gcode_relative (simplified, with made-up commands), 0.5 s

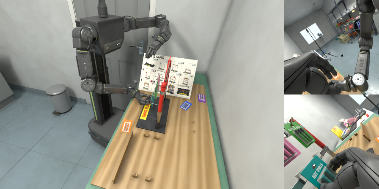R 548 -138 114, 95 31 7, 31 -95 0, 32, tips 13 16 105, 19 61 105, 5 61 105, -8 36 47, -18 35 43. L 408 43 315, -19 -30 -93, -4 95 -30, 21, tips 12 -23 105, 20 -57 106, 5 -57 105, -8 -34 55, -18 -33 50. Base. Camera 872 -798 706, -41 68 -60, 84 54 4

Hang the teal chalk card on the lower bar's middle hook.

T1 G91 G1 X11.2 Y2.9 Z-2.4 A0.0 B0.0 C0.0 S16.8
T2 G91 G1 X0.0 Y0.0 Z0.0 A0.0 B0.0 C0.0 S21.2
